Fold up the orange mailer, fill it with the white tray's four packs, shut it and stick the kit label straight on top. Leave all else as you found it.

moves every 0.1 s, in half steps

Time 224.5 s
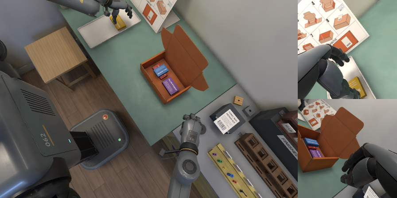C576 R549660266515591539532458585007t516535624i524558625m506558625r486559621e500598152 L471680414500600500416499446076t517499623i528407624m506407625r483407621e375593372

L449522570e495496498
L467514544e500498500
L485504523
L496502506
hold
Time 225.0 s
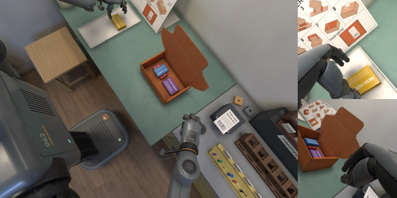C576 R549661266515591539532458585007t516535624i524558625m506558625r486559621e500598152 L465683422500600500416500446076t517499623i528407624m506407625r483407621e374592372

hold
L500506500
L501516497
L501528496
L501536496
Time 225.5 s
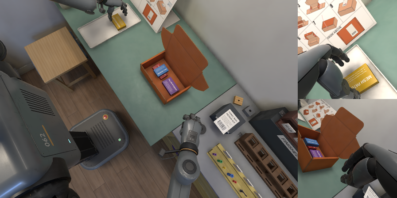C576 R549661266515591539532458585007t516535624i524558625m506558625r486559621e500598152 L465688422499600500416499446076t517499623i528407624m506407625r483407621e375594372

L500538494
L500538494500498500500
L501530496
L501520497
L502508499
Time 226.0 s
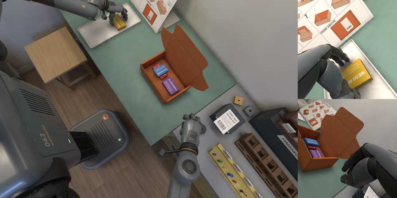C576 R549661266515591539532458585007t516535624i524558625m506558625r486559621e500598152 L465696421499600500416499445076t517499623i528407624m506407625r483407621e377600372

hold
hold
Lt500496500i500504500m500503500r500502500
Lt500494500i499506500m500505500r500504500
Lt500494500i499506500m500505500
Lt500494500i499506500m500505500r500504500
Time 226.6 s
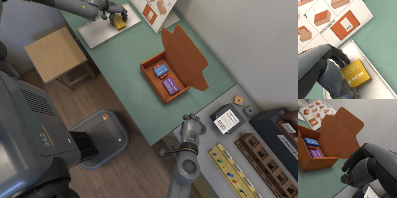C576 R549661266515591539532458585007t516535624i524558625m506558625r486559621e500598152 L465696420500600500416499445065t517494623i527414624m506412625r484411621e377601372

Lt500494500i499506500m500505500r500504500
Lt500495500i499506500m500505500r500504500
Lt500495500i499505500m500505500r500504500
Lt500501500i500500501m500505500r500505500
Li500499500m500502500r500505500
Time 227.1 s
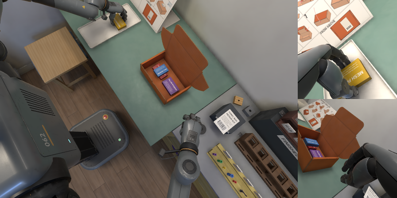C576 R549661266515591539532458585007t516535624i524558625m506558625r486559621e500598152 L465696420500600500416499445057t516491623i527418625m506418625r484417621e377601372

Lt501495500i500502500m500500499r501507500
Lt501490500i500505500m500501500
Lt501487500i500507500r500501500
Lm500502500r500501499
Lt500488499m500503499
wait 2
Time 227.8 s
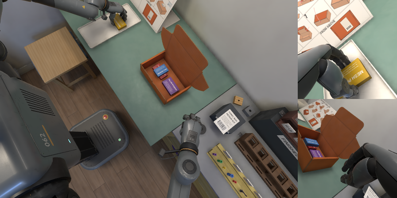C576 R549661266515591539532458585007t516535624i524558625m506558625r486559621e500598152 L465696420499600500416499445054t517489624i527419625m506418624r484419621e377601372

Lt500489499
L500496500
L500480500
L504462494
L519442476
L537432455
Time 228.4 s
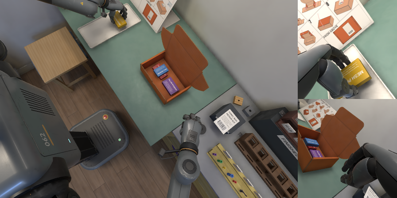C576 R549661267515591539532458585007t516535624i524558625m506558625r486559621e500598152 L467688418500600500416500445054t517489624i527419625m506418624r484419621e375596372

L556440433
L573452414500502500500
L580460405e531508508
L584462402e539510509
L582462402
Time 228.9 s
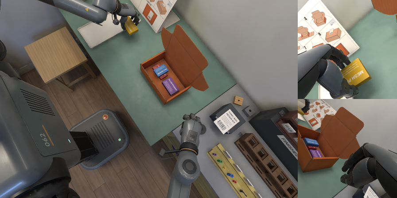C576 R549661266515591539532458585007t516535624i524558625m506558625r486559621e500598152 L486674395500600500416500446054t517489624i527419625m506418624r484419621e380596373

L581466400499502498500
L582474398
L581484396
L579492395e587536494
L580498392e593534487
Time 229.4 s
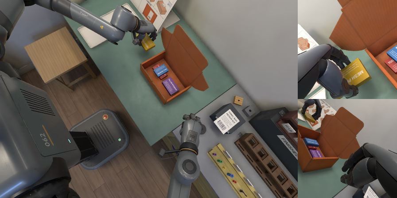C576 R549661266515591539532459585007t516535624i524558625m506558625r486559621e500598152 L508668366500600500416500446054t517489624i527419625m506418624r484419621e399606373

L578502393e596536478
L579502390e599536468
L578500391e600530459
L576502394e597526452
L572510399e591522446
